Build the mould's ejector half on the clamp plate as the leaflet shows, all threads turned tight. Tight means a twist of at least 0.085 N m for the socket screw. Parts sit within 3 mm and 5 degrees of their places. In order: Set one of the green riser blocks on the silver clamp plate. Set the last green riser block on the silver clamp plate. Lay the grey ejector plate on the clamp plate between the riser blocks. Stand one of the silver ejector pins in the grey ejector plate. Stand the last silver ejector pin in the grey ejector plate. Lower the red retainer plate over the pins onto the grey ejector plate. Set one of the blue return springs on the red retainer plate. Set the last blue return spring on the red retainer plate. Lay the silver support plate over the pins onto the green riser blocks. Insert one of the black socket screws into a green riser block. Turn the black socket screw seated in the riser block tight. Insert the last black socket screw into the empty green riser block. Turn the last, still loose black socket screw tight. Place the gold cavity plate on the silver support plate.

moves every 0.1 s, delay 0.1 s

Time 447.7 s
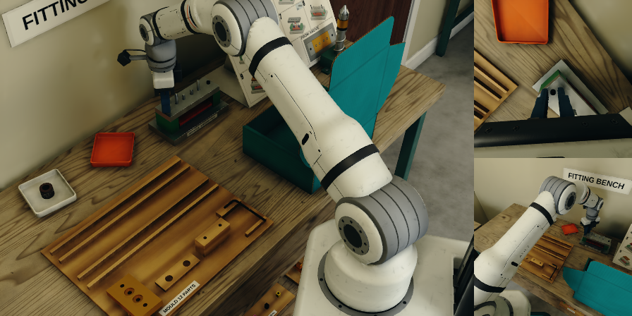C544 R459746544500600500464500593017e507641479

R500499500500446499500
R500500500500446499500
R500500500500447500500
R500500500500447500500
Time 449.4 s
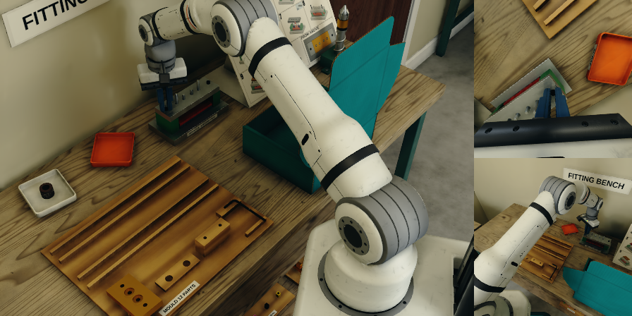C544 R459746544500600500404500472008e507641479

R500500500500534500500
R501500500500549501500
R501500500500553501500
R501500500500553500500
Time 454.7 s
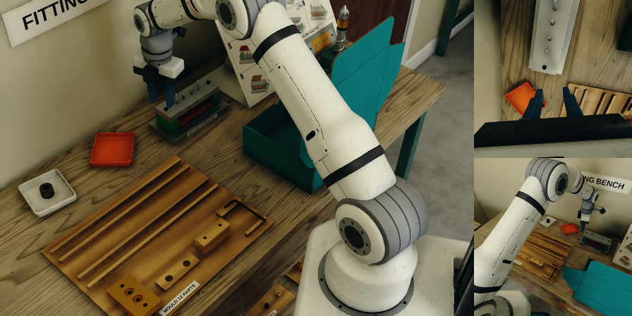C544 R458733528500600501593500462043e509622466

R497501447500484500500
R497502447500484500500
R497504447499484500500
R498505447499484500500
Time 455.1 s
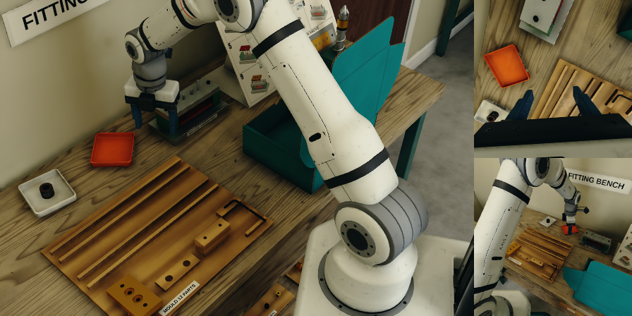C544 R457734505500600501599500486072e508613454

R498505447500484500500
R497505447500484499500
R497506447499484499500
R497506447499484500500
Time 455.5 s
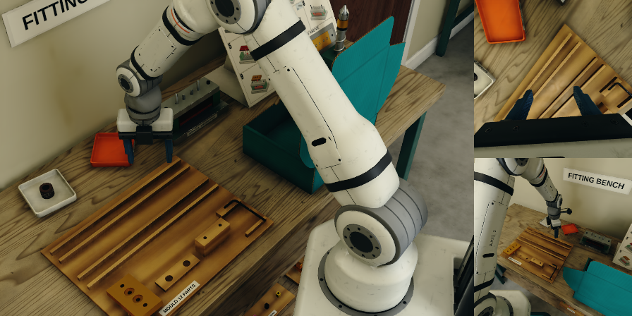C544 R457736485500600501600500508072e507608446

R497505447500484500500
R498505447500484500500
R497506447499484500500
R497506448499484500500
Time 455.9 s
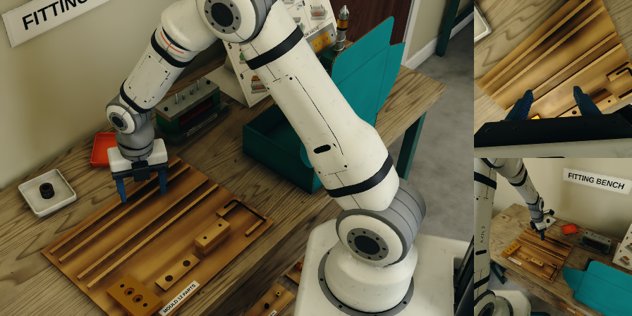C544 R455739459500600501594500535072e504604432

R497505447499484500500
R497505447500484500500
R498505447500484500500
R498506447499484500500
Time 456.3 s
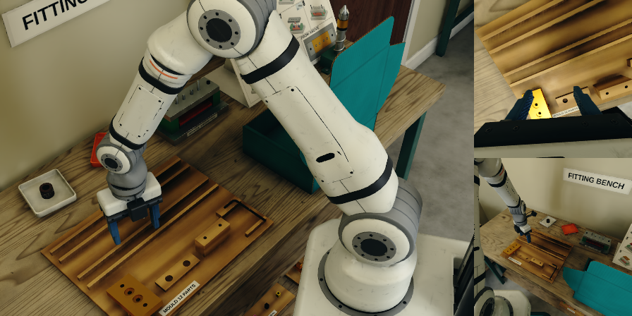C544 R454741435500600501582499557072e502603420

R498505453499486500500
R498504464499489500500
R499502478499493500500
R500501491
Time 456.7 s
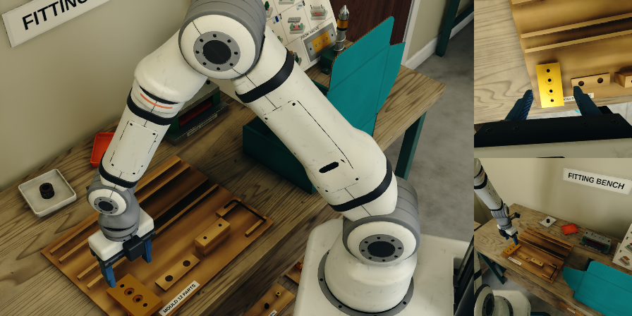C544 R454743417500600501570500572072e500603411

R500500498500499500500
hold
hold
R500509500497501497500
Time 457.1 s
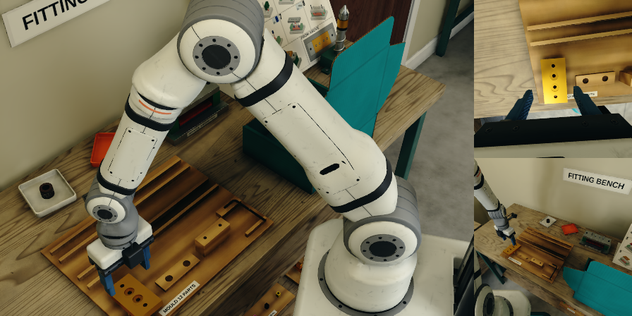C544 R454743416500600501569500573072e500603411

R500519501494501493500
R500526502492500491500
R500527501492500491500
R501521500494500494500
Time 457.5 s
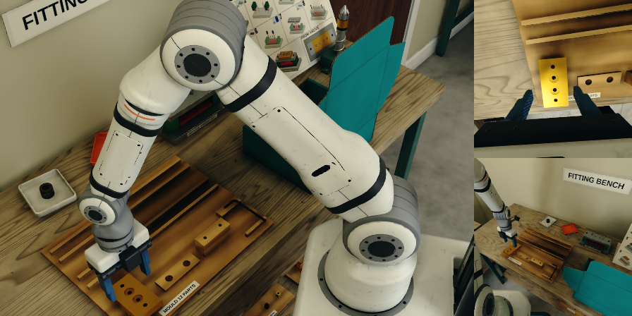C544 R454752416510599492569499572072e490612416

R501514500
R501507500
hold
R500500500
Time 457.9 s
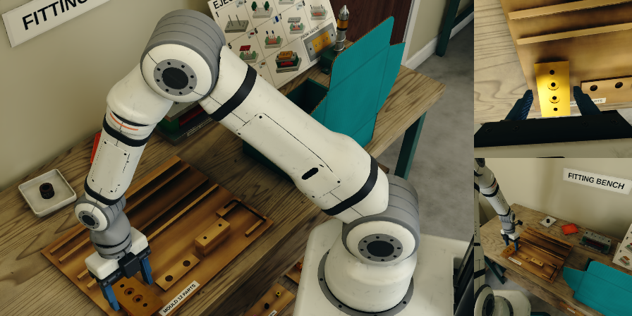C544 R454757416514598488569499572072e487616417

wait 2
R500501500
R500502500
R500502500
R501502499
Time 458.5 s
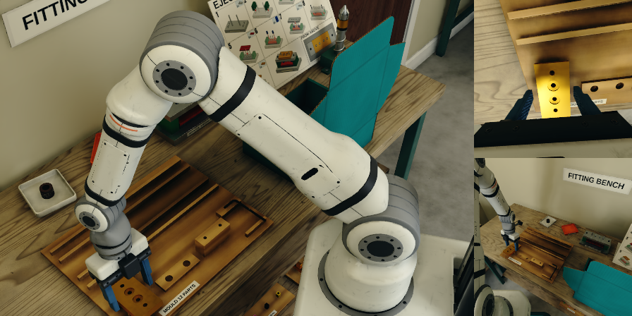C544 R454758416514598488569499572072e487616417

R501503499
R500503500
R500502500
R501502500
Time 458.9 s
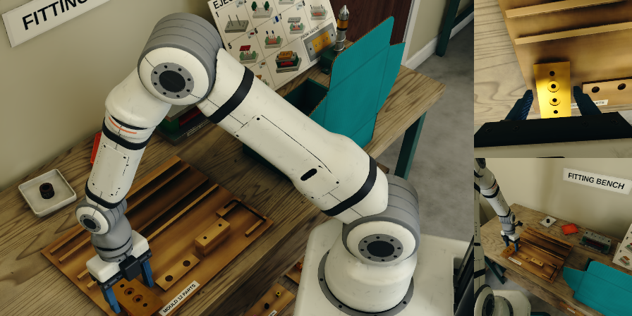C544 R454759416514598488569499572072e486617417

R501503499
R500503500
hold
hold
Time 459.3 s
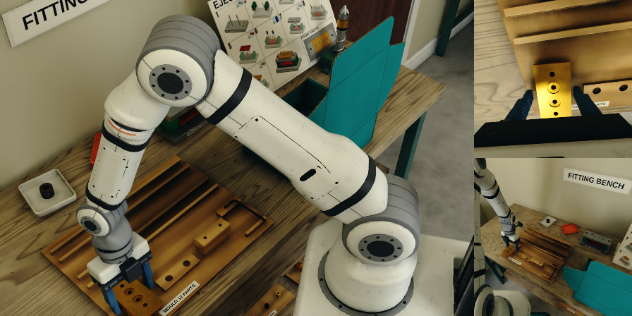C544 R454760416514598488569499572072e485618417

hold
R501500499500500500460
R500500499500500500460
R500500500500500500460
R500500500500500500460
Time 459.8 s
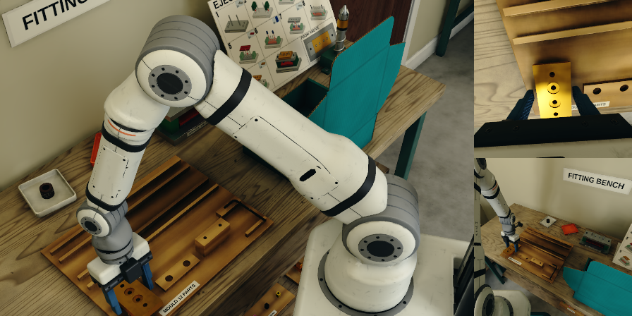C544 R454760416514598488569499572060e485618417

R500499500500500500460
R500499500500500500490
R500499500500500500490
R500499500500500500490
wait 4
R500489500500502500500
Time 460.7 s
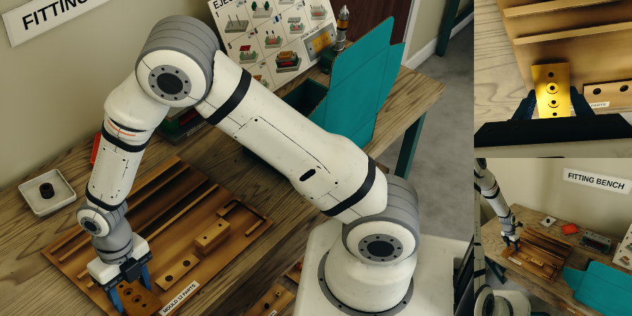C544 R454760416514598488569499572058e485618417

R501476500501504499500
R501460500502508499500
R501448502503512500500
R502448513503514500500
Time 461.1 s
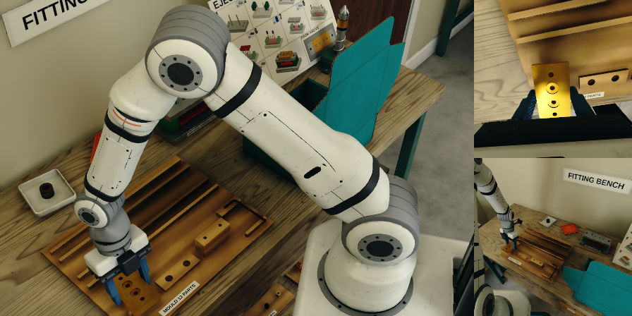C544 R454748416514598489575497566058e495608415

R504456527502515500500
R505473541502515500500
R506488551503515500500
R507496555503514500500
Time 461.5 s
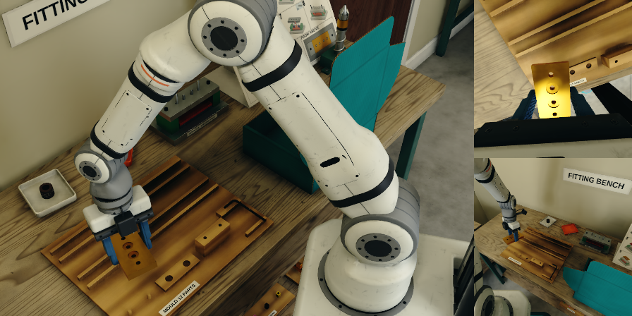C544 R456733430511599490588495547058e505601422

R507497555503514500500
R508498555503515500500
R507498555503515500500
R507498556503514500500
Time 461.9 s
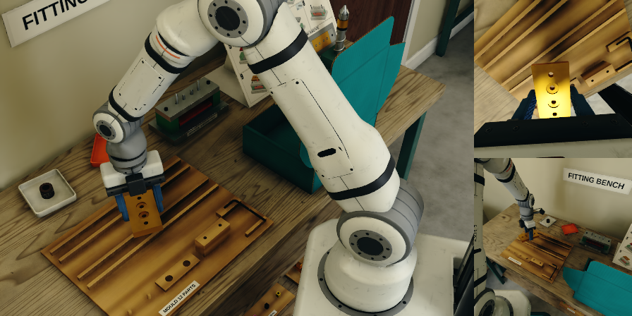C544 R459733453509599492596493526058e507603433

R507497556503514500500
R508497555502515501500
R507497555502514501500
R507497555503514500500
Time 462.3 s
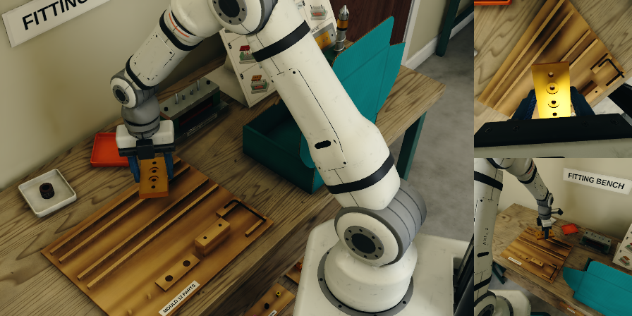C544 R462732477507600493600493504058e510606445

R507497556503515500500
R507498555502515501500
R507497555502514501500
R507497555503514501500
